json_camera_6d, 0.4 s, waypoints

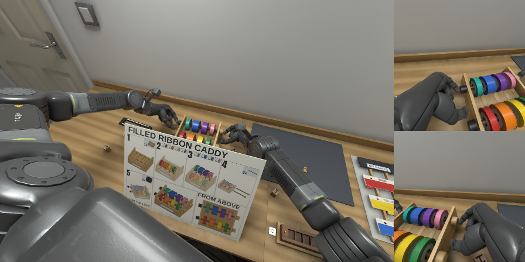R 119 26 775, -65 29 71, 33 -73 60, 23, tips 15 21 125, 14 75 125, 6 44 74, -10 40 66, -21 39 59. L -101 -30 804, 55 75 37, -22 56 -80, 22, tips 16 -24 124, 13 -78 125, 7 -43 74, -10 -40 66, -22 -39 59. Base. Head 32 50. Camera 668, 0 -64 -77
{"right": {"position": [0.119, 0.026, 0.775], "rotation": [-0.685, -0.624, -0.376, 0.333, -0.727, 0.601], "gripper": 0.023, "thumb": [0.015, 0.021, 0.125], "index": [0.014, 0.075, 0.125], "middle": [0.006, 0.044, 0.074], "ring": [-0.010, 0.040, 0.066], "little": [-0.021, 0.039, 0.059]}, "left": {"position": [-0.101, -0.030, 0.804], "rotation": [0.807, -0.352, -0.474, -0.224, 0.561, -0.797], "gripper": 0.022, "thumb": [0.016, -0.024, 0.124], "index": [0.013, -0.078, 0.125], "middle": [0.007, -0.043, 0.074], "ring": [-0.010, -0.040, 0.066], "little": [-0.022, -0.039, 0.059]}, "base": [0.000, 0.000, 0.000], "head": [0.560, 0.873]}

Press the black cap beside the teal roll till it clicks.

{"right": {"position": [0.119, 0.026, 0.775], "rotation": [-0.686, -0.618, -0.383, 0.317, -0.729, 0.607], "gripper": 0.021, "thumb": [0.015, 0.021, 0.124], "index": [0.016, 0.072, 0.126], "middle": [0.006, 0.044, 0.074], "ring": [-0.010, 0.040, 0.066], "little": [-0.021, 0.039, 0.060]}, "left": {"position": [-0.101, -0.032, 0.807], "rotation": [0.804, -0.344, -0.485, -0.240, 0.557, -0.795], "gripper": 0.022, "thumb": [0.015, -0.020, 0.124], "index": [0.016, -0.072, 0.125], "middle": [0.006, -0.044, 0.074], "ring": [-0.010, -0.040, 0.066], "little": [-0.022, -0.039, 0.060]}, "base": [0.000, 0.000, 0.000], "head": [0.559, 0.873]}
